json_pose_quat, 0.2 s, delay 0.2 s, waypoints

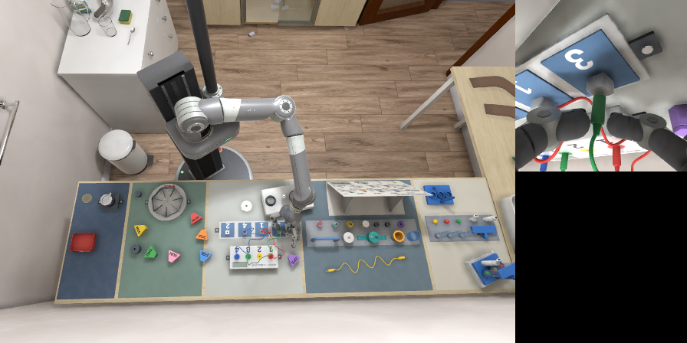R 612 97 834, 21 -53 -82, 94 35 1, 13, tips 0 -22 159, 30 96 176, 0 15 160, -30 96 176. Base. Camera 673 -141 2279, -25 21 -94, 57 82 3
{"arm": {"position": [0.612, 0.097, 0.834], "rotation": [0.249, 0.545, 0.783, -0.168], "gripper": 0.013, "thumb": [0.000, -0.022, 0.159], "index": [0.030, 0.096, 0.176], "middle": [0.000, 0.015, 0.160], "ring": [-0.030, 0.096, 0.176]}, "base": [0.000, 0.000, 0.000]}

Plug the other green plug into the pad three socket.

{"arm": {"position": [0.615, 0.091, 0.844], "rotation": [0.254, 0.567, 0.767, -0.162], "gripper": 0.021, "thumb": [0.000, -0.023, 0.158], "index": [0.030, 0.122, 0.159], "middle": [0.000, 0.020, 0.160], "ring": [-0.030, 0.123, 0.158]}, "base": [0.000, 0.000, 0.001]}
